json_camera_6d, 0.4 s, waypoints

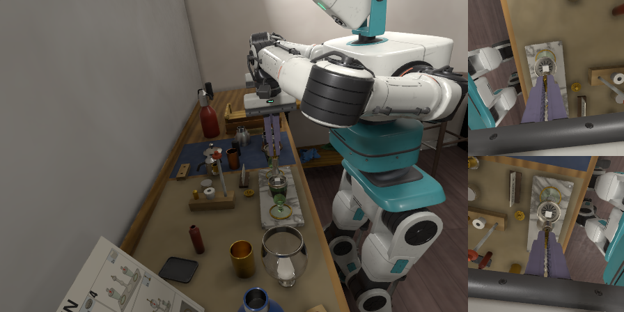R 122 -125 955, 13 97 22, 99 -11 -10, 6. L 114 -16 769, 15 87 47, -99 11 11, 6. Base. Camera 1430, -16 -87 -47
{"right": {"position": [0.122, -0.125, 0.955], "rotation": [0.069, -0.231, 0.971, 0.989, -0.111, -0.096], "gripper": 0.006}, "left": {"position": [0.114, -0.016, 0.769], "rotation": [-0.045, 0.483, -0.874, -0.987, 0.114, 0.114], "gripper": 0.006}, "base": [0.000, 0.000, 0.000]}

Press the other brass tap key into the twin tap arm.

{"right": {"position": [0.123, -0.125, 0.955], "rotation": [0.067, -0.242, 0.968, 0.987, -0.122, -0.099], "gripper": 0.000}, "left": {"position": [0.114, -0.014, 0.769], "rotation": [-0.047, 0.484, -0.874, -0.985, 0.122, 0.121], "gripper": 0.000}, "base": [0.000, 0.000, 0.000]}
